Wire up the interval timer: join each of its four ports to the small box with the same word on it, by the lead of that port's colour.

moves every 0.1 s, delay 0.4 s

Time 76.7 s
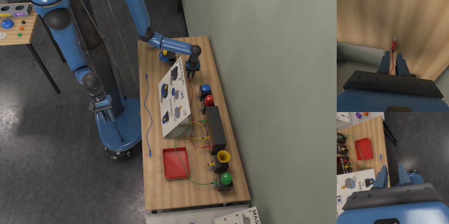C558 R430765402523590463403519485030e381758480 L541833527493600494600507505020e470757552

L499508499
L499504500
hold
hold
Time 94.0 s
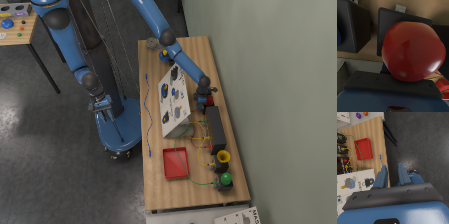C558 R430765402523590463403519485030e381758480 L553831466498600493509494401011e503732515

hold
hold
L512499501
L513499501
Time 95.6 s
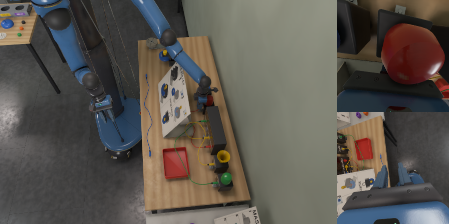C558 R431765402523590463403519485030e382758480 L553831466497600493510493401010e502733516

hold
hold
L496500499
L492500499
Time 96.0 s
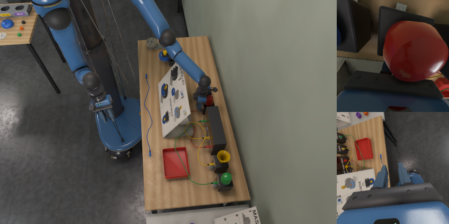C558 R430765402523590463403519485030e381758480 L552831466496600493510493401011e502733516

L490500499
L489499499
L490499499
L491500500
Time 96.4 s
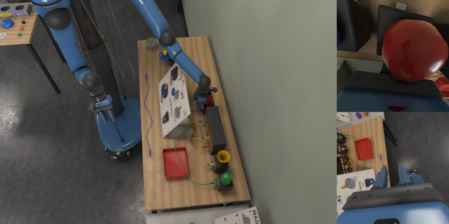C558 R430766402523590463403519485030e381758480 L550831466496600493510493401011e500735517

L495500500
hold
hold
hold
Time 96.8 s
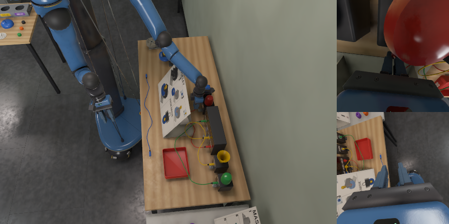C558 R430765402523590463403519485030e381758480 L547831465496600493509493401011e495739519

hold
L501490503500498501500
L501481507500495503500
L500476517499490508500
L500474527498485512500
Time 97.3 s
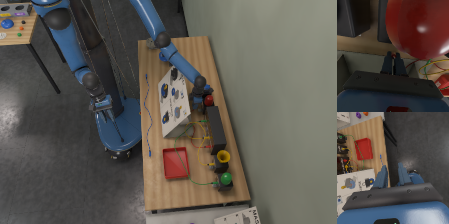C558 R430766402523590463403519485030e381758480 L546830466495600493510493401011e495739519

L499475537497481515500
L499477543496478517500
L499481546495475517500
L500487546494474516500
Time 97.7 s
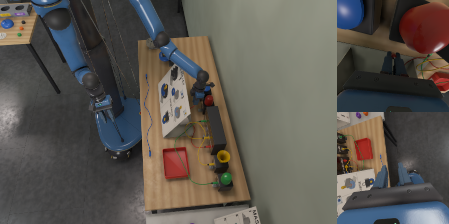C558 R430766402523590463403519485030e381758480 L546819474484598489528493404010e493744527

L502495545493472514500
L505502543493470511500
L508511540494469508500
L511519537495469505500
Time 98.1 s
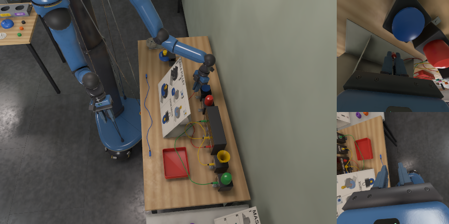C558 R430765403523590463403519485030e381758480 L546813492470592474559497419010e492748540

L513526534495470503500
L513532532496472501500
L510533527498477500500
L507531522500484499500
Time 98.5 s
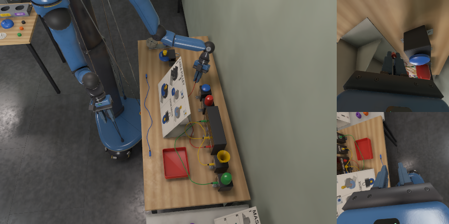C558 R430765403523590463403519485030e381758480 L550817510476584452589500455010e487752551

L504525515501491499500
L501518509501495500500
L500509503
hold
